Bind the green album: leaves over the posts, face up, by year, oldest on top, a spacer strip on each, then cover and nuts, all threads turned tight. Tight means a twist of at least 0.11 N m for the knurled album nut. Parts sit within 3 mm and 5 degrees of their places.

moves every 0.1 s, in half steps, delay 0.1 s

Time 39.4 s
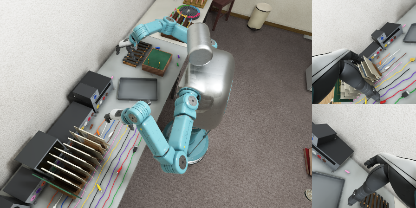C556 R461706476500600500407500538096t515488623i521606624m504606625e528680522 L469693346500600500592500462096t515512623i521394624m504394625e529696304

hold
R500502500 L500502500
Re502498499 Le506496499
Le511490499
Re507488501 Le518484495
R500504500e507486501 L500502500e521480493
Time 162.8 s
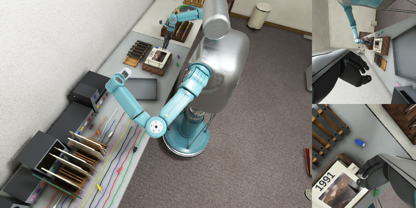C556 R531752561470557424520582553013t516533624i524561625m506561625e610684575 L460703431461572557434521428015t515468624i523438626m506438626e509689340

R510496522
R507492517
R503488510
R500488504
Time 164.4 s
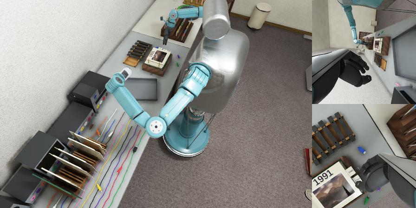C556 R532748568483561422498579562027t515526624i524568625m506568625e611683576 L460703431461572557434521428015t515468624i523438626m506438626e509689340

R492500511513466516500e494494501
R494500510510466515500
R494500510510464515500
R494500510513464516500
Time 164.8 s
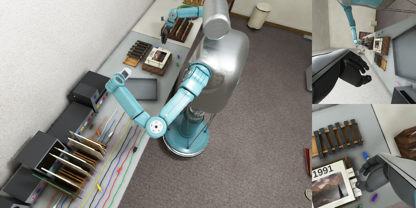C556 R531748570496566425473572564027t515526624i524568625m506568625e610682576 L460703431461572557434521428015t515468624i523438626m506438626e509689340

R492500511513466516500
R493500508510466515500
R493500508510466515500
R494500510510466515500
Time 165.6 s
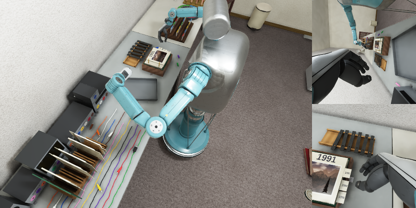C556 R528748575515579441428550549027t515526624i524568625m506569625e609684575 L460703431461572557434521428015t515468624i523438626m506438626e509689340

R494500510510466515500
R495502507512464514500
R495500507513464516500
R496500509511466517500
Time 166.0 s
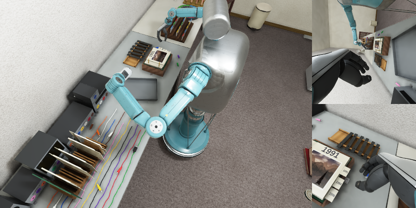C556 R528749577520586452413538532027t515526624i524568625m506569625e608685575 L460703431461572557434521428015t515468624i523438626m506438626e509689340

R496500509510466515500
R495500507510464515500
R495500507510464515500
R498500508513466516500e498498501
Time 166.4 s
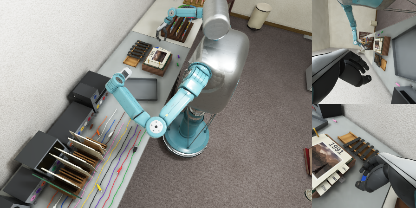C556 R526749579520591465404525510027t515526624i524568625m506569625e608686575 L460703431461572557434521428015t515468624i523438626m506438626e509689340

R498500508513466516500
R497500511512466514500
R496502509510464515500
R498500508510464515500
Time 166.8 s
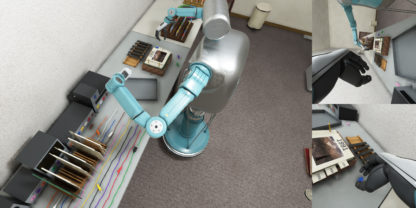C556 R526749582517596478402515487027t515526624i524568625m506569625e607686575 L460703431461572557434521428015t515468624i523438626m506438626e509689340

R498500508510464515500
R498502508513466516500
R498502508513466516500
R498500508510466515500
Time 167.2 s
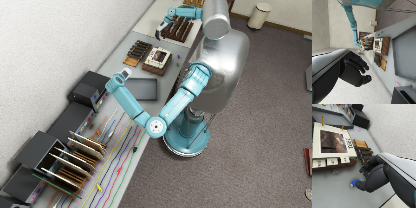C556 R525750584510599490407506463027t515526624i524568625m506569625e606688574 L460703431461572557434521428015t515468624i523438626m506438626e509689340

R498500508509468513500
R498502505508474511500
R498502505507480508500
R500500504505488504500
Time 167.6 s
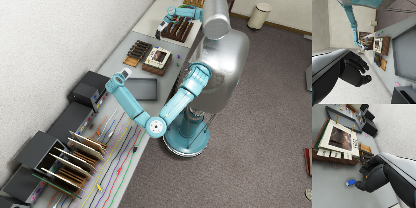C556 R524750586502600498417500444027t515526624i524568625m506569625e605689574 L460703431461572557434521428015t515468624i523438626m506438626e509689340

R499500503
R500500500501498502500
hold
hold
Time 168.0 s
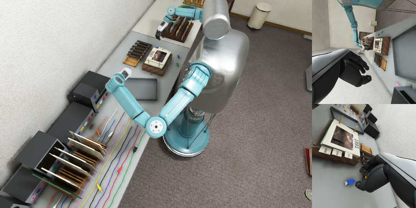C556 R524750586500600500420500441027t515526624i524568625m506569625e604689574 L460703431461572557434521428015t515468624i523438626m506438626e509689340

B500500501
B500498508
B499494520
B498490535
B498486548
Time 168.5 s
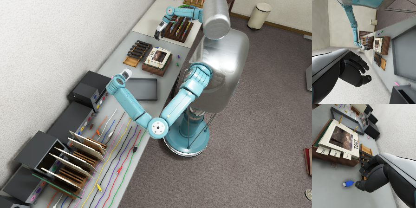C556 R520750585500600500421500438027t515526624i524568625m506569625e601689575 L461703428459572556436521426015t515468624i523438626m506438626e513689338

B498483558
B498481565
B498480570
B499480571
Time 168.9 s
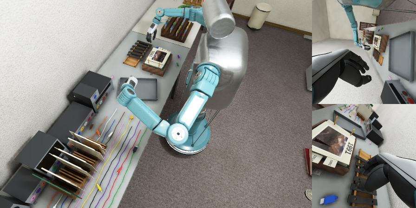C556 R501750576500600500433500426027t515526624i524568625m506569625e582689579 L469703411450572548450521416015t515468624i523438626m506438626e536689331

B499481569
B498482563
B498484555
B498488545
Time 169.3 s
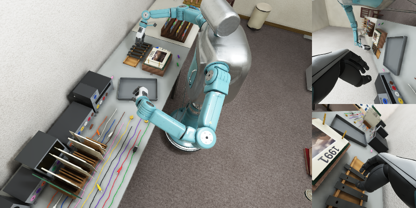C556 R479750560500600500450500413027t515526624i524568625m506569625e557689581 L483703392441572536469521407015t515468624i523438626m506438626e565689328

B499492532
B500495517
hold
hold
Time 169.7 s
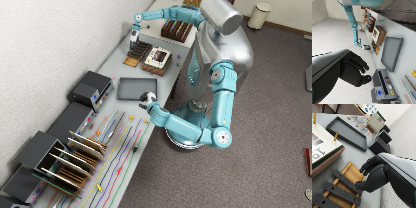C556 R469750550500600500460500408027t515526624i524568625m506569625e545689579 L491703384438572530479521405015t515468624i523438626m506438626e579689329

hold
hold
hold
hold
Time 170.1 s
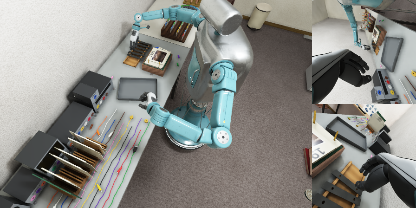C556 R470750550500600500459500409027t515526624i524568625m506569625e546689579 L491703384438572530478521405015t515468624i523438626m506438626e579689329

R500510500
R499522498
R497540495
R497552495
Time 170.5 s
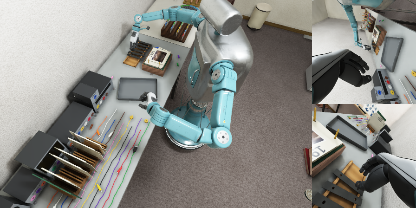C556 R469753550500600500460500409027t515526624i524568625m506569625e545690579 L491703384438572530478521405015t515468624i523438626m506438626e579689329

R499560494
R499558494
R498550496
R499540498
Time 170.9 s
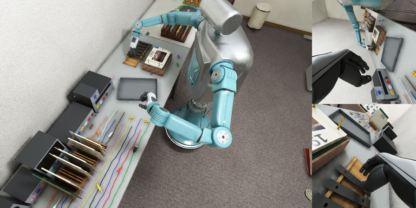C556 R469765549500600500460500409027t515526624i524568625m506569625e543696575 L491703384438572530478521405015t515468624i523438626m506438626e579689329

R500532500
R500524500
R500518500
R500512500
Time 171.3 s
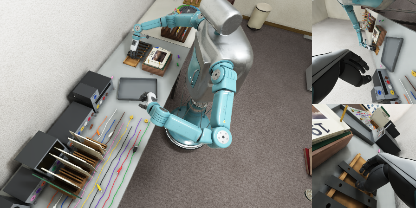C556 R469771549500600500460500409027t515526624i524568625m506569625e542699571 L491703384438572530478521405015t515468624i523438626m506438626e579689329

hold
hold
Rt500503500i500498500m500497500
Rt500505500i500496500m500495500
Ri500496500
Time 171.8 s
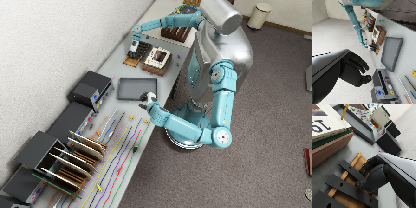C556 R469772549500600500460500409025t515527624i524567625m506567625e542700571 L491703384438572530478521405015t515468624i523438626m506438626e579689329

Rt500505500i500496500m500495500
Rt500499500i500495500m500497500
Rt500502499i500499500m500499499
Rt500507498i499498499m500498498
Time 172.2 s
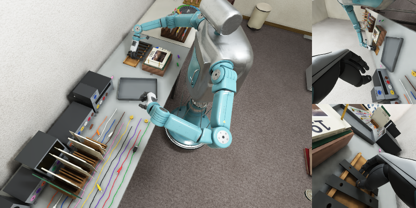C556 R469772549500600500459500409020t515528625i524563626m506563626e542700571 L491703384438572530478521405015t515468624i523438626m506438626e579689329

Rt501512497i499498499m500497498
Rm500496498
Ri499496499m500495499
Ri499495499
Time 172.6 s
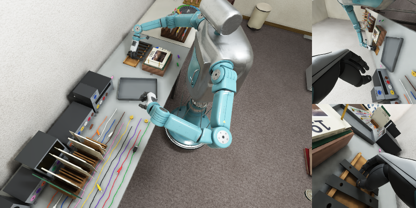C556 R469772549500600500459500409018t516531624i524564625m506564625e542700571 L491703384438572530478521405015t515468624i523438626m506438626e579689329

hold
Rm500495498
R500498500
R502488499
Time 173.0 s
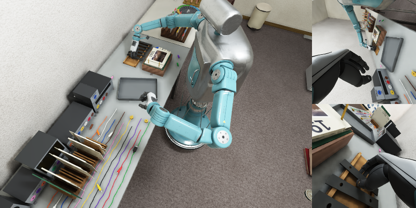C556 R469772549500600500459500409017t516531624i523564626m506563625e542700571 L491703384438572530478521405015t515468624i523438626m506438626e579689329

R503472496
R508450493
R516432487e524460540
R530420475
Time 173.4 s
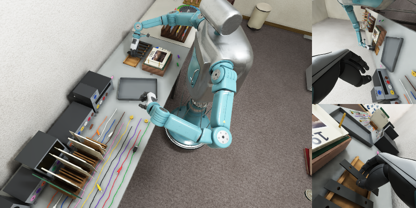C556 R470765548500600500459500409017t516531624i523564626m506563625e544697574 L491703384438572530478521405015t515468624i523438626m506438626e579689329

R541416462
R555426450
R563436441500498500500
R573450433
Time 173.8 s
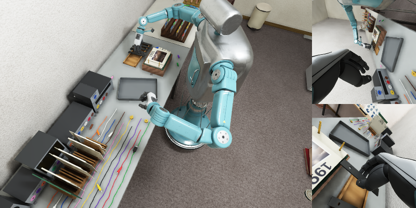C556 R480748539500600501459500409017t516531624i523564626m506563625e552688584 L491703384438572530478521405015t515468624i523438626m506438626e579689329

R577458429
R580470425499498498500
R580480425
R571496434497498499500
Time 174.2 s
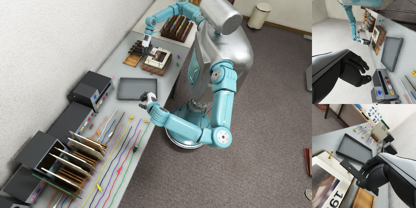C556 R496740524499600501460501408017t516531624i523564626m506563625e559683589 L491703384438572530478521405015t515468624i523438626m506438626e579689329

R561506444497498499500
R543512461
R525514475
R511510487
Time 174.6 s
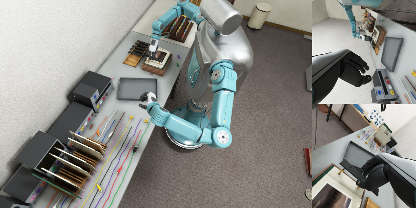C556 R507741513500600500461500408017t516531624i523564626m506563625e561683590 L491703384438572530478521405015t515468624i523438626m506438626e579689329

R504504495
hold
hold
R501506502499496498500
R502510504497494499500
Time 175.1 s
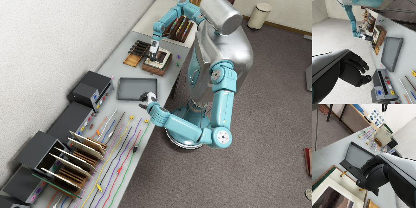C556 R508742512500600500461500408017t516531624i523564626m506563625e561683589 L491703384438572530478521405015t515468624i523438626m506438626e579689329

R503512505496494497500
R503512505496494497500
R501512502
R500510500
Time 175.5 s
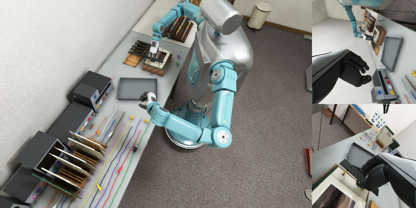C556 R509745513502600498465498406017t516531624i523564626m506563625e562684589 L491703384438572530478521405015t515468624i523438626m506438626e579689329

R500510500
R500512500
R499512503
R499510503501498502500
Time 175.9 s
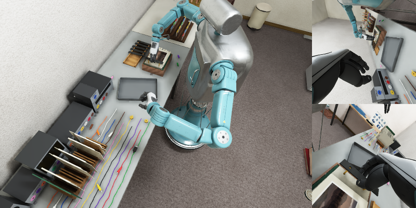C556 R509747513502600497466498406017t516531624i523564626m506563625e561685589 L491703384438572530478521405015t515468624i523438626m506438626e579689329

R500508500
R501506497500500500500
R502502499499502498500
R503502501500504500500
